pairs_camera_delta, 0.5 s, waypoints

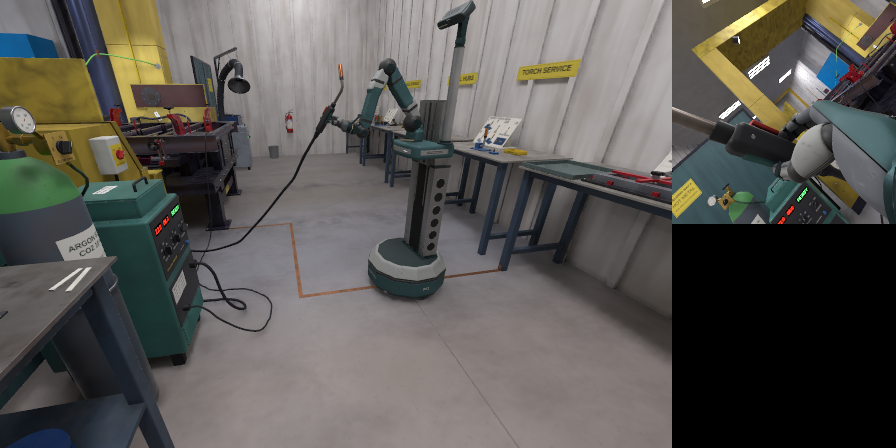R -50 -581 1531, -62 15 -77, -72 -49 49, 34, tips 5 24 123, 20 70 125, 5 76 125. Base. Camera 1296, 0 -91 -41

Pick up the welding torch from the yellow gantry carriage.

position x=+6 y=-4 z=-3 rotation rx=+0.0 ry=-0.2 rz=+0.4 grip=-15 thumb thumb_x=+12 thumb_y=+28 thumb_z=-8 index index_x=+0 index_y=-17 index_z=-5 middle middle_x=+0 middle_y=-12 middle_z=-3 | base forward=-116 left=-16 turn_left=+16.2
